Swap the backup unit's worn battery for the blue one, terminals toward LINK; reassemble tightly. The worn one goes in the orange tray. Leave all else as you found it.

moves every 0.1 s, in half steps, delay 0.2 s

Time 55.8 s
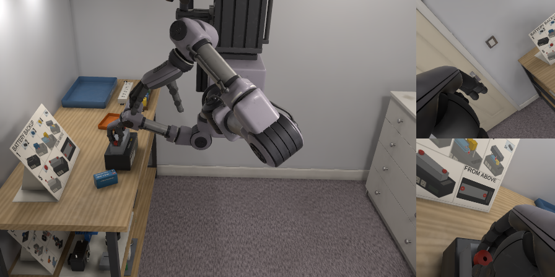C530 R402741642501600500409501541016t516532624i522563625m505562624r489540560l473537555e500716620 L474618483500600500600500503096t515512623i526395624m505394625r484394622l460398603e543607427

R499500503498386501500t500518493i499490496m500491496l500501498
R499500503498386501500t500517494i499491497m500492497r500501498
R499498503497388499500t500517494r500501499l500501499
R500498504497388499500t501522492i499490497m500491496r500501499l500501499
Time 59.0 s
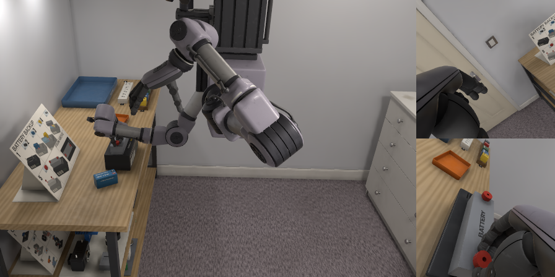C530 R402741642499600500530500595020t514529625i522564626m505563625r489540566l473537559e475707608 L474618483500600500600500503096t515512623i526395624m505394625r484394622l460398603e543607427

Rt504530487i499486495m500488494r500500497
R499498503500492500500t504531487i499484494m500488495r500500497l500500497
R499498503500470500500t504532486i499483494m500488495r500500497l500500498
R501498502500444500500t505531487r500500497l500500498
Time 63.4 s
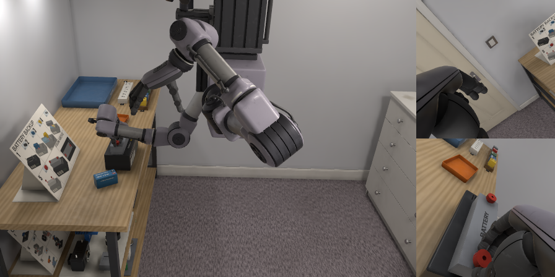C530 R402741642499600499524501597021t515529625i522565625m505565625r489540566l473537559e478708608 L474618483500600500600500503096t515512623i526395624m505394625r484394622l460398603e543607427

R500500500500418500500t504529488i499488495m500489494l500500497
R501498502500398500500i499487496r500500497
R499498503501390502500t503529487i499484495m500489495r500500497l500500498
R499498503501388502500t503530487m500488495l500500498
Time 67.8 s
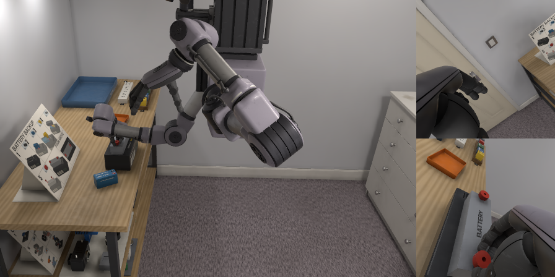C530 R402741642500600500532500595020t515529624i522564626m505563625r489540566l473538559e474707608 L474618483500600500600500503096t515512623i526395624m505394625r484394622l460398603e543607427

R500500500500442500500t502517495i499490497m500493498r500500497l500500498
R500500500500414500500t502521493i499488496m500492497r500500497l500500498
R500500500500398500500t502523491i499486495m500490496r500500497l500500498
R503500501500390500500t503525490r500500497l500500498
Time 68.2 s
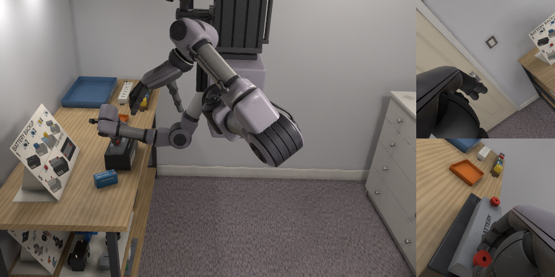C530 R402741642500600500503500600017t515531624i522563625m505561624r489540562l473538556e479709608 L474618483500600500600500503096t515512623i526395624m505394625r484394622l460398603e543607427

R503500501500388500500t503525490i499485495m500489495r500501497l500501498
R501500502498388501500t503524491m500490495l500501498
R501500502498388501500t502522491i499486495r500501498l500501498
R501500502498388501500t502520493i499487496m500492497r500501498l500501498
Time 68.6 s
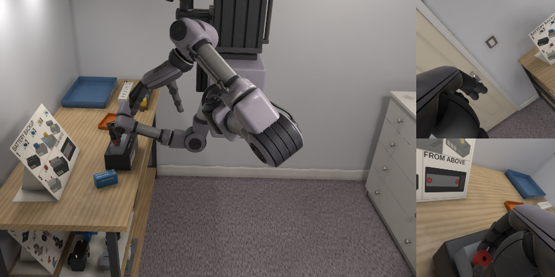C530 R402741642501600500432501573016t515532623i522563625m505561624r488541558l473538553e495715612 L474618483500600500600500503096t515512623i526395624m505394625r484394622l460398603e543607427

R501500502498388501500t501519493i499488496m500493497r500501499
R501500502498388501500t501518494r500502499l500501499
R501500502498388501500t501517494i499489496m500493497
R501500502497390499500
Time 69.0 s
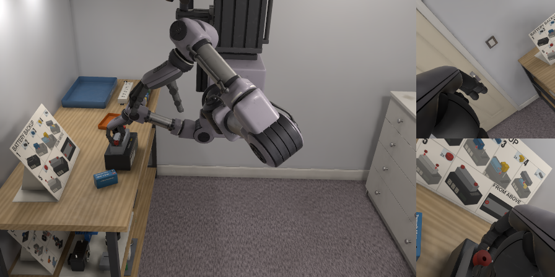C530 R402741642501600501400501501016t515531623i522563625m505561624r488542556l472539551e503716632 L474618483500600500600500503096t515512623i526395624m505394625r484394622l460398603e543607427

R501500502497388499500
R501500502497388499500t502520493i499487496m500491496
R501500502497388499500t502523491i499486495m500490495
R499500503498388496500t502524490i499485495
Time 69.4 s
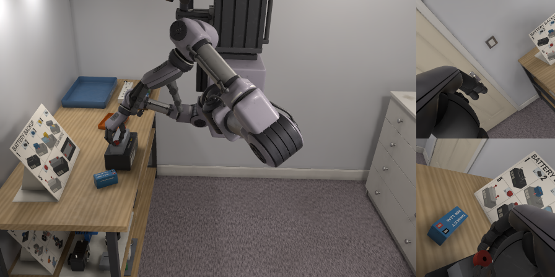C530 R402741642499600501429501429016t515531623i522563625m505561624r488543556l472540551e499708654 L474618483500600500600500503096t515512623i526395624m505394625r484394622l460398603e543607427

R501500502498394496500t501515495i499491497m500494497
R500498500499416498500t500502500i500498500m500499500
R500498500499450498500t500499500i500501500m500500501
R500500500501502497500t500499500m500501500
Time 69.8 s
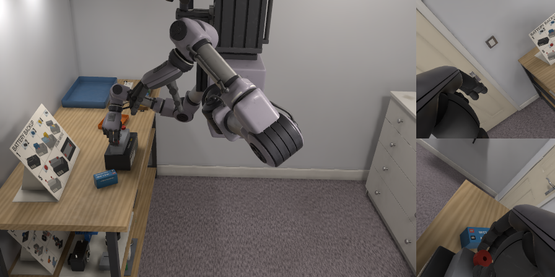C530 R402741643499600500498500400017t515531623i522564625m505562624r488543556l472540551e480701654 L474618483500600500600500503096t515512623i526395624m505394625r484394622l460398603e543607427

R501500502501548497500i500501500
R503500501499584498500t500499500m500501500
R503500501500604500500t500496500i500504500m500504500
R503502501500612500500t500493500i501506499m500507500r500498504l500499503
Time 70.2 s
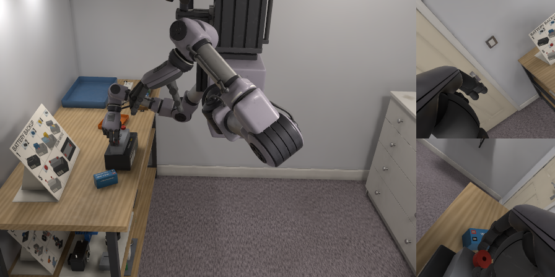C530 R402741643500600501489501401021t515529624i522566625m505563624r488543556l472540551e478701653 L474618483500600500600500503096t515512623i526395624m505394625r484394622l460398603e543607427

R502500499498610501500i500505500m500507501r500499505l501498505
R499500498499610503500r500499505l501498506
R501500497501614502500r500499505l500499505
R501500497501614502500t500500501r500499505
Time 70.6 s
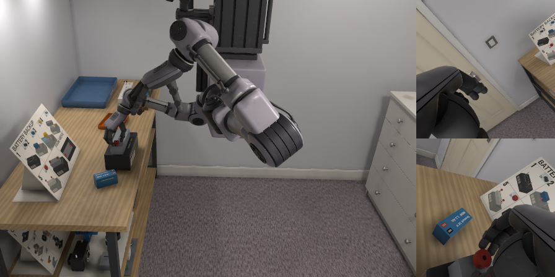C530 R402741643501600500422501438033t515523624i523571625m505571625r488542560l473538555e497706656 L474618483500600500600500503096t515512623i526395624m505394625r484394622l460398603e543607427

R500500500500616500500r500499504l500500502
R500500500500614500500
R499500498502612499500
R499500498504614498500
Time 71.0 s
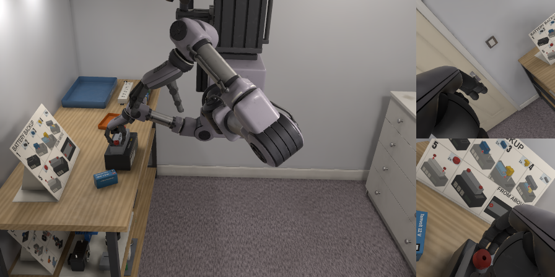C530 R403741643501600499401501513034t515522624i523572625m505572626r489540565l473538559e504715636 L474618483500600500600500503096t515512623i526395624m505394625r484394622l460398603e543607427

R498500496504614498500
R499500498504612498500
R499500498502614499500t500503500i500497500m500496500
R497498499502614499500t500505500i499495500m500494500
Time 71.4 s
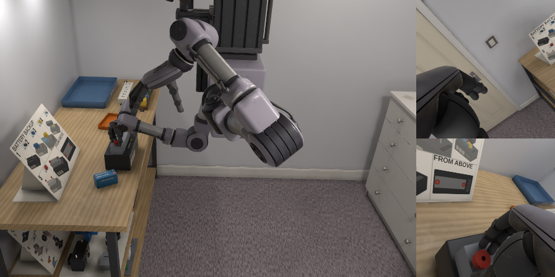C530 R403741642500600499441501580034t515523625i523572625m505572626r489540566l473538559e496716614 L474618483500600500600500503096t515512623i526395624m505394625r484394622l460398603e543607427

R497498499502604499500t500505500i499494500m500494500
R497498499502584499500t500505500i499494500m500494500
R500498500501550497500t500505500i500495500
R500498500501500497500t500506498i500496499m500496498
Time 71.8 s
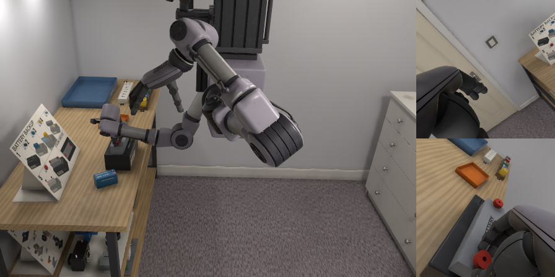C530 R402741642499600499513501599024t515527625i522566626m505565626r489540566l473538559e481710608 L474618483500600500600500503096t515512623i526395624m505394625r484394622l460398603e543607427

R502500499501454497500t502518494i499492497m500492496r500500498l500500498
R502502499500416500500t503526490i499487495m500488494r500500497
R501500502500398500500i499486495l500500497
R501498502500392500500t503526490i499485495m500489495r500500497
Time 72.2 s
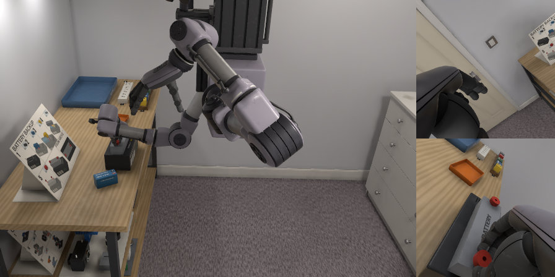C530 R402741642500600500503500600017t515531624i522564625m505562625r489540565l473538558e479709608 L474618483500600500600500503096t515512623i526395624m505394625r484394622l460398603e543607427

R501498502500388500500r500500497l500500498
R501498502501390502500t503524491i499486496m500490496l500500498
R501498502499390503500t502522492i499487496m500491497r500501497l500500498
R501500502498388501500t502520493i499489496m500493497l500501498
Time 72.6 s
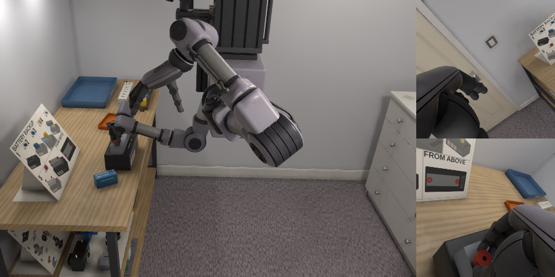C530 R402741642501600500432501574016t515532624i522563625m505561624r489540561l473538555e494715612 L474618483500600500600500503096t515512623i526395624m505394625r484394622l460398603e543607427

R501500502498390501500t501517494i499491497m500494497r500501497l500501498
R501500502498392501500t501515495i499492497m500494497l500501498
R501498502498388501500t502514496m500495498r500501498l500501498
R500498500497388499500t502516495i499490497m500493497
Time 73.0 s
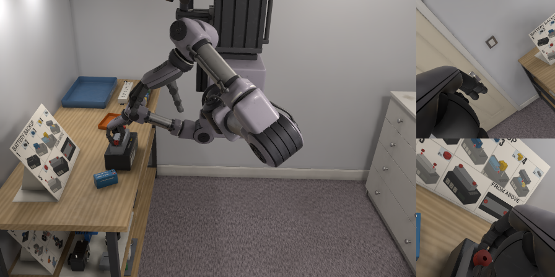C530 R403741642501600501400501504016t515532624i522564625m505562625r488542557l473538553e503716632 L474618483500600500600500503096t515512623i526395624m505394625r484394622l460398603e543607427

R500500500497388499500t502519493i499488496m500492496r500501499l500501499
R499500503497390499500t502520492m500491496
R499498503497390499500t503523492i499486496m500490496
R498498501497390499500t503525490i499485495m500488495l500501500
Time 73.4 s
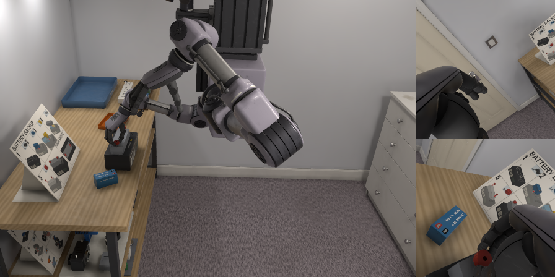C530 R402741642500600502428501431016t514532624i522564625m505561624r488543556l472540551e499708654 L474618483500600500600500503096t515512623i526395624m505394625r484394622l460398603e543607427

R500496500497398499500t504526490i499484495
R500496500497414497500t503524491i499485495m500489496
R500494500498442496500t503523492i499486495m500490496
R500492500501470497500t503521493i499487496m500491497
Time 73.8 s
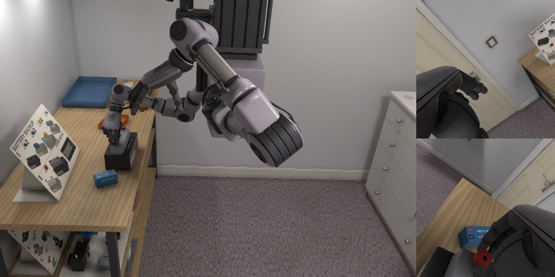C530 R402741643499600500494500400016t514532624i522563625m505561624r488543556l472541551e481702654 L474618483500600500600500503096t515512623i526395624m505394625r484394622l460398603e543607427

R500492500t503518494i499489497m500493497
Rt503516495i499491497
Rt502513496i499491497m500494498
Rt501512496m500495498
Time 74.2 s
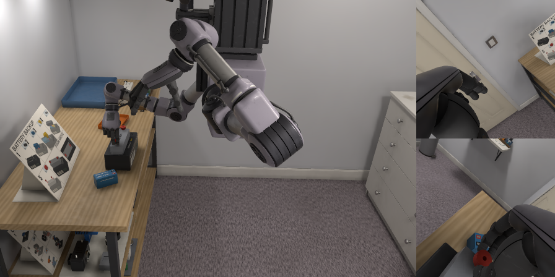C530 R402739643500600500514500401016t515532624i522564625m505561625r488543556l472541551e473699650 L474618483500600500600500503096t515512623i526395624m505394625r484394622l460398603e543607427

hold
R500492500500506500500t502515496i499490497m500494498
R500476500500522500500t503519494i499489496m500493497
R500462491500530500500t503521493i499488496m500492496
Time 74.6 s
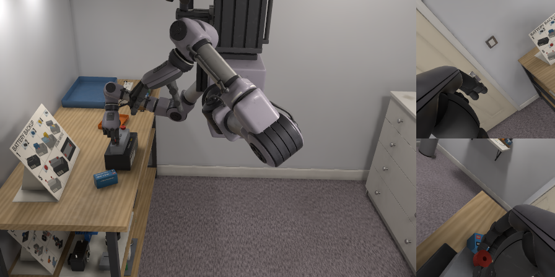C530 R402739642500600500513500401017t515531624i522563625m505561625r488543556l472541551e473699650 L474618483500600500600500503096t515512623i526395624m505394625r484394622l460398603e543607427

R500458467t502520493
R498472435m500493497
R496512407
R498548395
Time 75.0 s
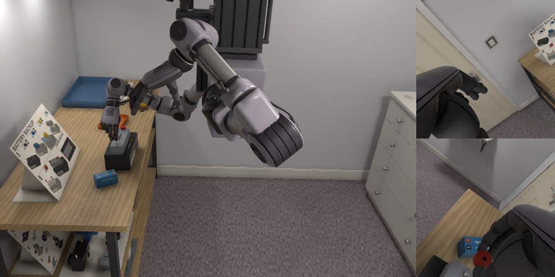C530 R402732638500600501499501400016t515531624i522563625m505561624r488543556l472541551e477700653 L474618483500600500600500503096t515512623i526395624m505394625r484394622l460398603e543607427

R496564387
R495564390
R497562389
R497562389t503519494
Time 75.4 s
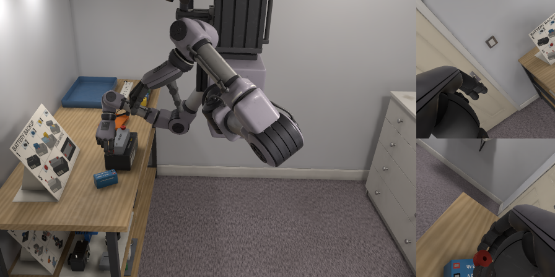C530 R401741616500600500499500400016t514531624i522563625m505561625r488543556l472541551e476707634 L474618483500600500600500503096t515512623i526395624m505394625r484394622l460398603e543607427

R497562389
R497564398
R497572413
R499576441t503518495i499489497m500494498
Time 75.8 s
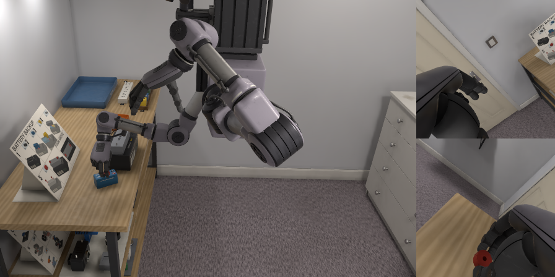C530 R401754593500600500499500400016t514531624i522563625m505561625r488543556l472541551e477708613 L474618483500600500600500503096t515512623i526395624m505394625r484394622l460398603e543607427

R499574470
R498560492t503516495i499490497
R498546501t502514496i499491497m500495498
R501530502t501508498i500494499m500497499
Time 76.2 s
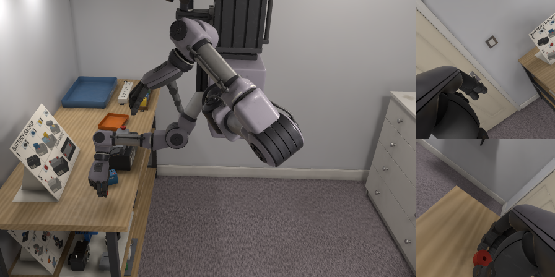C530 R401770582501600501499501400016t515531624i522564626m505561625r488543556l472541551e476707603 L474618483500600500600500503096t515512623i526395624m505394625r484394622l460398603e543607427

R501514502t500502500i500499500m500499500
Rt499500500i500501500m500501500
Rt500500499
R500502500t500500499i500501500m500501500
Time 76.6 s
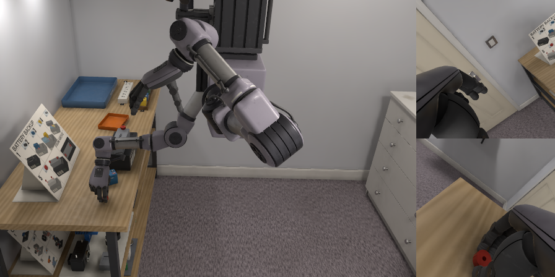C530 R401775583500600500499500400018t515530625i522564626m505562625r488543556l472541551e474706604 L474618483500600500600500503096t515512623i526395624m505394625r484394622l460398603e543607427

Rt500499500i500501500m500501500
Rt500496500i500504500m500504500
Rt500492500i501509499m500509499r500498504l500498503
Rt500490500i501513499m500511500r500497506l500499504
